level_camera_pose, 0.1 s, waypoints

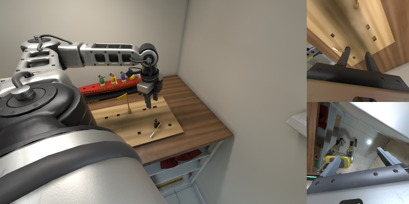R 318 76 -100, 0 100 0, 83 0 -56, 110. L -5 352 399, 6 100 3, 52 -6 85, 46. Base. Head 52 42. Camera 481, 0 66 75, 100 0 0
R580519225500600500583500444110 L499588350506600503552494585046 B500500500 E500500

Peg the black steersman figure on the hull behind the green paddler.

R580519225500600500582500443110 L502593337501600500563499578046 E499500
